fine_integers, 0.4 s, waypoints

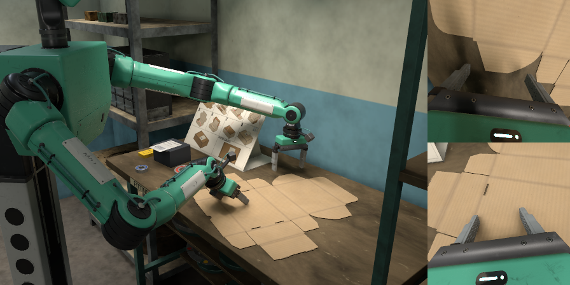R 576 87 18, 43 55 -71, 79 -62 0, 80. L 761 301 45, -6 -3 -100, -87 -48 7, 110. Base. Camera 664 -1138 669, -12 93 -35, 99 12 -1
57623,8712,1832,-23683,-11573,-9711,7999,76098,30108,4510,26563,-15634,-538,11000,0,0,0

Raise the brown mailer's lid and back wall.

57555,8702,473,-23776,-11691,-9625,8000,75514,29593,2307,26557,-15622,-546,11000,10,5,0
